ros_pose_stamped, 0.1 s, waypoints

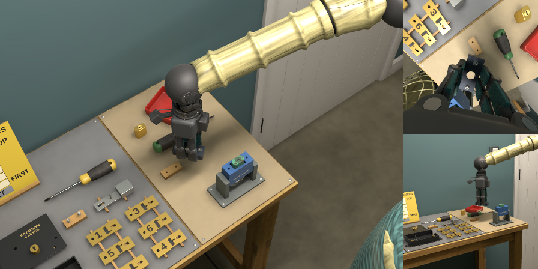R 590 316 130, -1 -1 -100, 85 -52 0, 32. Camera -180 530 1262, 57 -18 -80, -31 -95 0
pose: {position: {x: 0.5898, y: 0.3160, z: 0.1299}, orientation: {x: 0.873, y: 0.488, z: -0.007, w: 0.005}}
gripper: {position: 0.0317}

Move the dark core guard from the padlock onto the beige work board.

pose: {position: {x: 0.6162, y: 0.3570, z: 0.0718}, orientation: {x: 0.970, y: 0.242, z: -0.001, w: 0.005}}
gripper: {position: 0.0164}
